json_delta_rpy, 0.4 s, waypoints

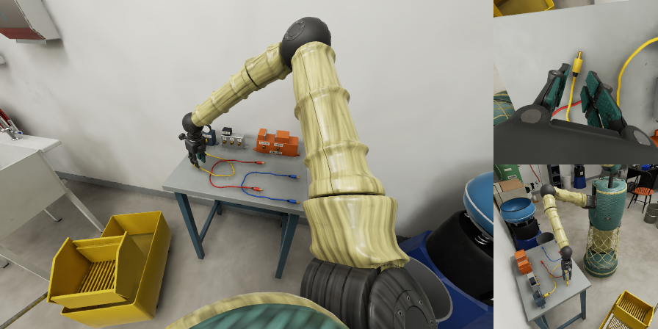R 833 -336 64, 23 -3 -97, 18 -98 8, 31. Base. Head -40 39. Camera 116 -56 628, 60 -50 -63, -64 -77 0

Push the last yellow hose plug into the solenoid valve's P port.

{"arm": {"position": {"x": 11.1, "y": -2.6, "z": -46.1}, "rotation": {"roll": 2.2, "pitch": 10.3, "yaw": 3.5}, "grip": 0.29}, "base": {"forward": -0.1, "left": 0.0, "turn_left": 0.0}}
